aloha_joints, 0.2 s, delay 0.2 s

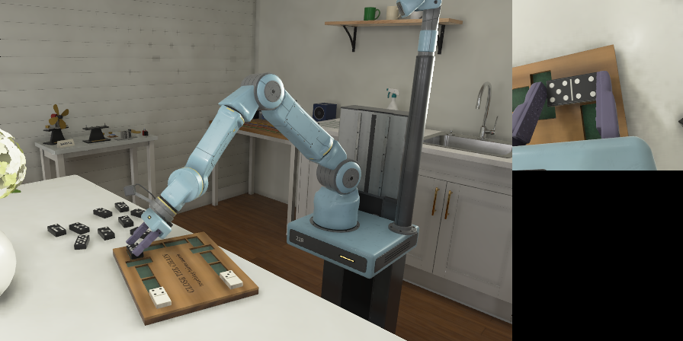R joints 17 43 10 96 46 -14 144, 737 -133 37, 74 -19 -65, -30 -95 -6, 56. Torso joints 517. Base. Camera 1201 719 488, -69 -67 -27, -70 72 3
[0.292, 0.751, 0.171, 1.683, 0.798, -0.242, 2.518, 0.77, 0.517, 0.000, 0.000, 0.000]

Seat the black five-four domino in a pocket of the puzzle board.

[0.366, 0.777, 0.286, 1.722, 0.731, -0.430, 2.594, 0.73, 0.517, 0.000, 0.000, 0.000]
